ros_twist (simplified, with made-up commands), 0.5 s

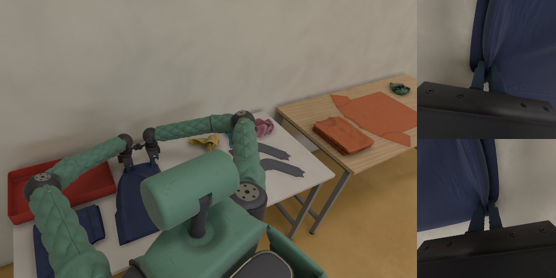R 794 -348 818, 0 1 -100, 95 -31 0, 10. L 834 -214 818, 0 -1 -100, -95 31 0, 10. Base. Camera -188 267 1990, 51 -56 -65, -69 -72 9

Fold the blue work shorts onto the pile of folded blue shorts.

right_twist: {linear: {x: -0.019, y: 0.005, z: 0.075}, angular: {x: 0.00, y: 0.00, z: 0.00}}
right_gripper: {position: 0.006}
left_twist: {linear: {x: -0.018, y: 0.006, z: 0.075}, angular: {x: 0.00, y: 0.00, z: 0.00}}
left_gripper: {position: 0.005}
cmd_vel: {linear: {x: 0.000, y: 0.000}, angular: {z: 0.000}}
